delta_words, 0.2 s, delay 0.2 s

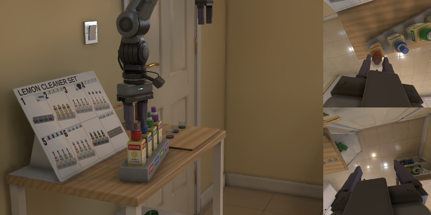R 203 96 2367, 0 100 0, 43 0 90, 94. L -78 346 1383, 0 100 0, 75 0 66, 35. Base. Camera 505, 0 21 98, 100 1 0

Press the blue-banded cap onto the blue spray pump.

R right 0 L up 11 tipaway 0 open 5 B500500500
